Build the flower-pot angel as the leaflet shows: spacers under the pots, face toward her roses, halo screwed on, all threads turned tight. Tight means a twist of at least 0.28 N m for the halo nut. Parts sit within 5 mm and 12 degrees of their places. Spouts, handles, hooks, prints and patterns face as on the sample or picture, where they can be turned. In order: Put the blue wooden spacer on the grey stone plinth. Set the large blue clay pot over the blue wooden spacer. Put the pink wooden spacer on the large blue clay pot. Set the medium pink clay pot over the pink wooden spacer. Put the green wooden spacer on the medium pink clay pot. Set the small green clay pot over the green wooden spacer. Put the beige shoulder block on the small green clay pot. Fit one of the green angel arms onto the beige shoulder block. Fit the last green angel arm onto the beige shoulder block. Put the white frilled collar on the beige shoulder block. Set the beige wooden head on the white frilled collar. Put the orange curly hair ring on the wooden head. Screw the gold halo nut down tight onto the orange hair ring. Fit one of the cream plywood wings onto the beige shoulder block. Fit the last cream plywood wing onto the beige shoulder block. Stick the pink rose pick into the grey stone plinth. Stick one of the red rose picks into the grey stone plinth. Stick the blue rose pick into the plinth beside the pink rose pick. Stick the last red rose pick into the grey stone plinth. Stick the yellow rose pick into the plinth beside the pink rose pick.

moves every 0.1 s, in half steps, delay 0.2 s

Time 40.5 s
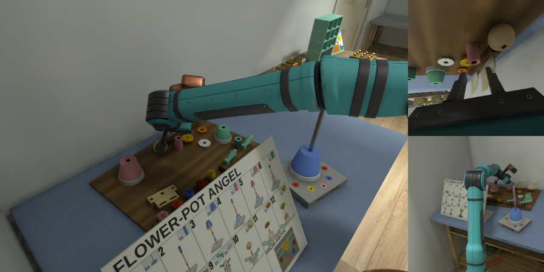C535 R484628438508574567401500512041

R502552498
R502546498
R502534498
R502518500
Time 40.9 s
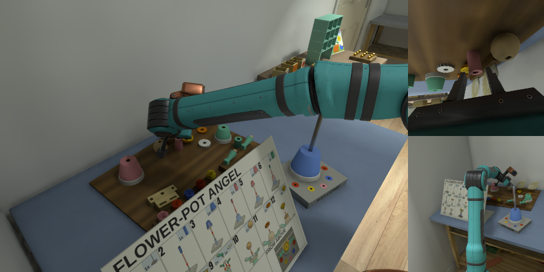C535 R484636438508574567401500512041

R502506500
R502498500
R502496500500498500494
hold
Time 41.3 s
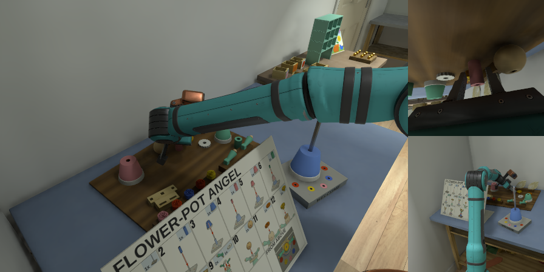C535 R484640438508574567401500512041

R502496500500500500494
hold
R502498500500500502494
hold
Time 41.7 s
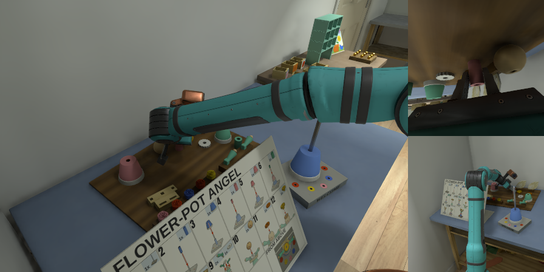C535 R484640438508574567401500512030

R504498499500500500494
hold
R502498500500500500494
hold
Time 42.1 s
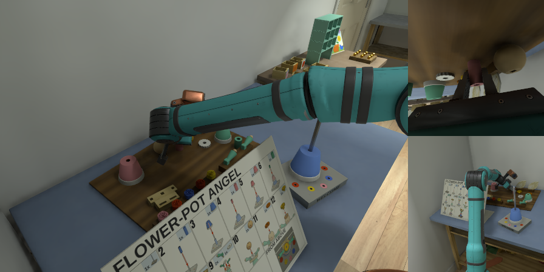C535 R484640438508574567401500511026

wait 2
R504480499
R506460499
R519434495500498500500
R532418490500496500500
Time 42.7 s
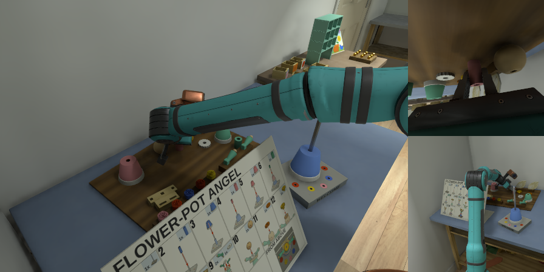C535 R484639438508574567401500511025

R551402485500492500500
R564390479500490500500
R577390476500490500500
R586394473500490500500
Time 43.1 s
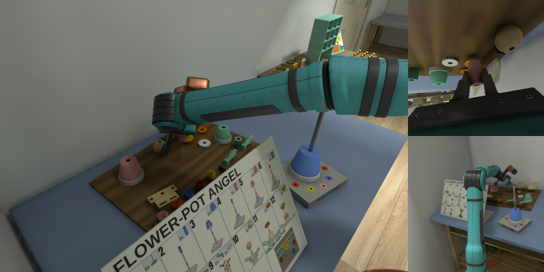C535 R490624436506574567400500508025

R596404470500490500500
R601408469500490500500
R605414465500490500500
R608416465500490500500
